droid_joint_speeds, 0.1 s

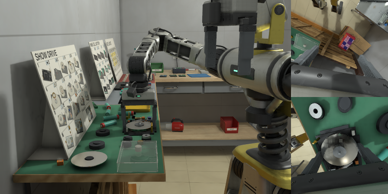R joints 120 54 -123 122 -79 74 -12, 368 -216 1031, -1 0 -100, 96 -28 0, 94. L joints 155 54 -114 110 -46 106 -126, 310 240 1284, 0 0 -100, 0 100 0, 110. Torso joints 477. Base. Camera 608 734 1348, -26 -94 -22, -96 27 -2

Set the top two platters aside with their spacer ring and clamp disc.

[0.15, 0.03, 0.12, -0.01, 0.19, 0.19, -0.05, 0.27, 0.01, 0.01, 0.00, 0.01, 0.00, 0.00, 0.00, 0.00, 0.000, 0.000, 0.000, 0.00]
